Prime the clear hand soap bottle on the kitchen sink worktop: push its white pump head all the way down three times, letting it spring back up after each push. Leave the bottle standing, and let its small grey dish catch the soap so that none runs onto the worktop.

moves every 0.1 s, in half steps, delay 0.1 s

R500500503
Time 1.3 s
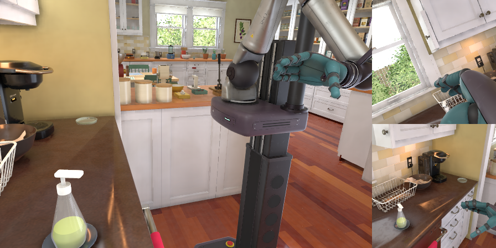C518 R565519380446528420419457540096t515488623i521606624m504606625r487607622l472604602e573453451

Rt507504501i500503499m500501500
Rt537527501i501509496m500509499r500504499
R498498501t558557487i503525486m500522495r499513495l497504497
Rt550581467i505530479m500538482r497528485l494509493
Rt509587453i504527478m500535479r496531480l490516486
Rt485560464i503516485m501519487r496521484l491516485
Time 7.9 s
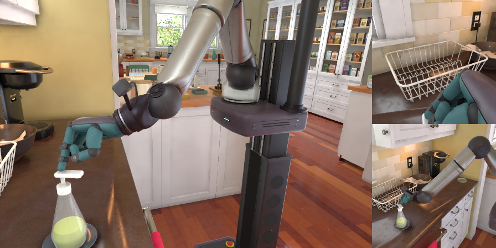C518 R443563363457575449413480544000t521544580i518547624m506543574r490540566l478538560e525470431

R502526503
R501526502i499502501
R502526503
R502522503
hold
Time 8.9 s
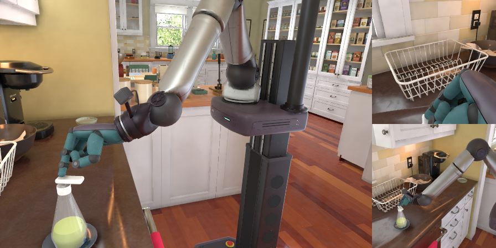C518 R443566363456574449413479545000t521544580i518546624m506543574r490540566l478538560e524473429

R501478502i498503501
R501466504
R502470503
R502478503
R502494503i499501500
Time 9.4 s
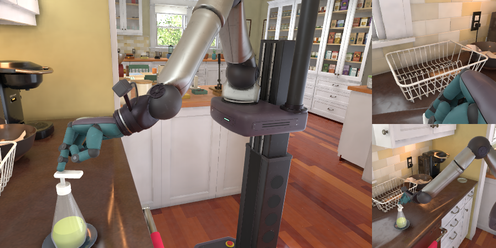C518 R443563362457575449413480544000t521544580i517549625m506543574r490540566l478538560e525470432

R501504504i500499500
R501514504i500498500
R501520504
R502522503
R504524502
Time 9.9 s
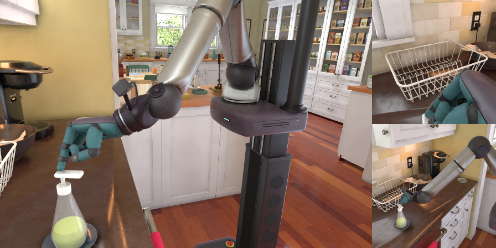C518 R443563363457575449413480544000t521544580i517548625m506543574r490540566l478538560e525471432

R504526502
R503526500
hold
R504516502
Ri500502501
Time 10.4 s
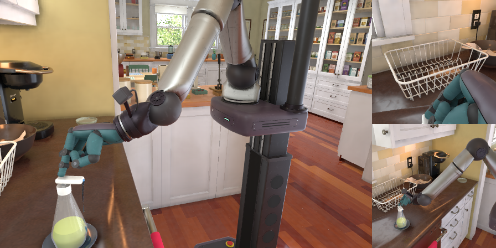C518 R443566363456574449413479545000t521544580i517547624m506543574r490540566l478538560e524472430

hold
hold
R503504500
R503492500e507494503
R501478502i499500500
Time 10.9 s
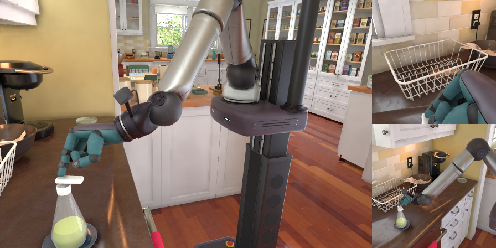C518 R443566363456574449413479545000t521544580i518549625m506543574r490540566l478538560e524473430

R501468502
R502470503
R502480503
R502494503i500499500
R502504503
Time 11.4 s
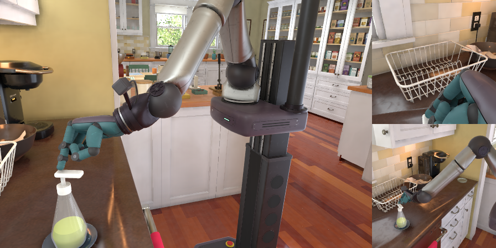C518 R443562363457575449413480544000t521544580i517549625m506543574r490540566l478538560e525470432

R502514503
R502520503
R502522503
R502524503
R501526502
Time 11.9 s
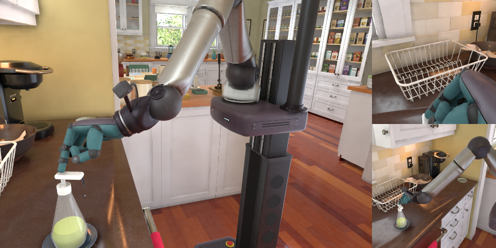C518 R443564363457575449413480544000t521544580i517548624m506543574r490540566l478538560e525471431

R501526502
hold
hold
hold
hold
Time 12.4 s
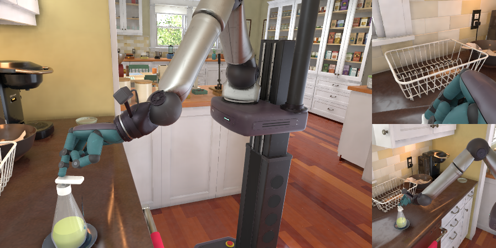C518 R443566363456574449413479545000t521544580i517547624m506543574r490540566l478538560e524473430

R504502502
R504488502
R502468503
R503448505
R510436515500500497500i500501500
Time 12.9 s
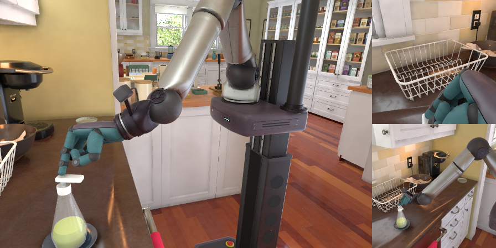C518 R443564363457575449413480544000t521544580i517547624m506543574r490540566l478538560e525470432

R521430527499500496500
R539430549497502492500
R556438570494504487500
R572452589493504483500
R581464602493504480500
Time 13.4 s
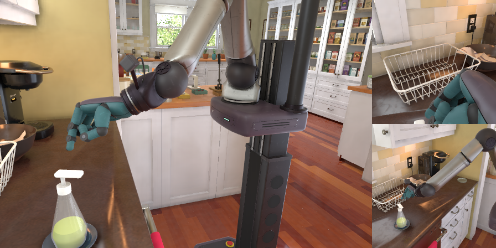C518 R448553368459575449412483545000t521544580i517548624m506543574r490540566l478538560e528461441

R581474602493504480500
R576482595495504482500
R563490576
R546494556498502490500
R526496533
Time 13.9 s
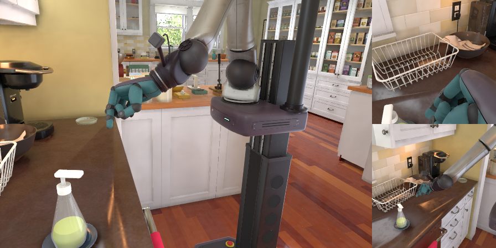C518 R464547387467577446412496548000t521544580i517548624m506543574r490540566l478538560e537449460

R513498518
hold
hold
hold
hold
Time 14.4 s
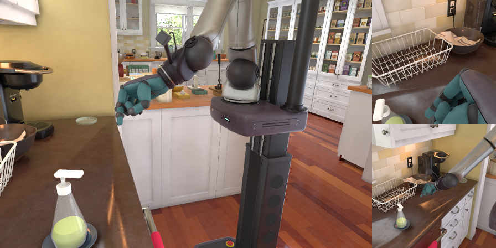C518 R466547390469578446413498548000t521544580i517548624m506543574r490540566l478538560e538448462

Rt500500501i500501501
Rt499500513i499513504m500501508r500499502
Rt497486535i500532504m499506527r500497518l501498510
Rt495459542i501543502m498538547r498519546l500506534
Rt495447528i504539498m498560541r497553552l495536547
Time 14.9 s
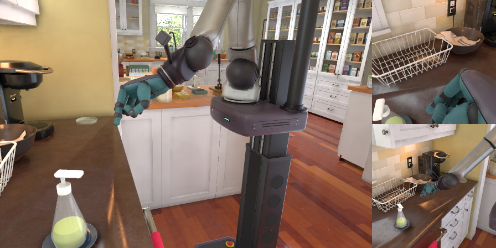C518 R466547390469578446413498548000t520543596i516563628m506543585r490538572l478538562e538448462

Rt497461509i504526496m499554521r498566533l494560532
Rt499481498i503514496l495556507
Rt500493498i501507498m500509499r500520498l498531494
Rr500507498l500513495
hold
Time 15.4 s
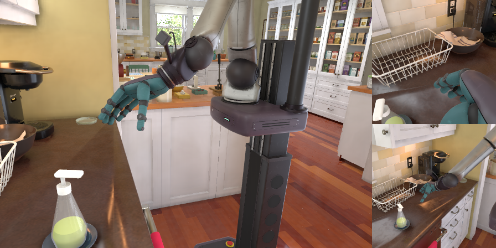C518 R466547390469578446413498548096t515490624i521605624m504605626r488604622l472599605e538448462

hold
hold
hold
hold
hold
